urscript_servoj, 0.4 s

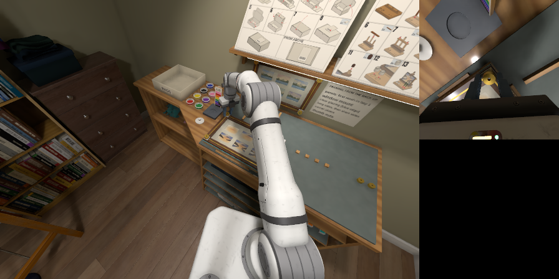R joints -23 59 59 0 63 163, 709 281 886, 0 0 -100, 65 -76 0, 31. Torso joints 501. Base. Camera -4 173 1526, 59 19 -78, 30 -95 0
servoj([-0.4090, 1.0251, 1.0240, -0.0021, 1.0953, 2.8396])
rq_move(182)
set_torso([0.501])
set_base([0.000, 0.000, 0.0000])

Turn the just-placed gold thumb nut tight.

servoj([-0.4095, 1.0254, 1.0242, -0.0043, 1.0922, 1.9298])
